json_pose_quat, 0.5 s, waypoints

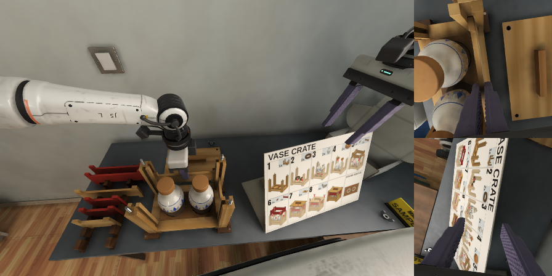R 340 -420 328, 0 0 -100, 100 6 0, 60. L 404 5 146, 0 0 -100, 99 -13 0, 7. Base. Head -12 46. Camera 149 -17 579, 68 -15 -72, -21 -98 0
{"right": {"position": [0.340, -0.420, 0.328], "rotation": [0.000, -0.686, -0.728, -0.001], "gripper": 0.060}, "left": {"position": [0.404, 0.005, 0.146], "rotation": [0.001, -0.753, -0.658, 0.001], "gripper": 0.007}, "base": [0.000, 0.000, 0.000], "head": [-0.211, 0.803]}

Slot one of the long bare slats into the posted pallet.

{"right": {"position": [0.340, -0.419, 0.328], "rotation": [0.000, -0.685, -0.728, 0.001]}, "left": {"position": [0.404, 0.006, 0.103], "rotation": [-0.001, -0.753, -0.658, 0.001], "gripper": 0.000}}
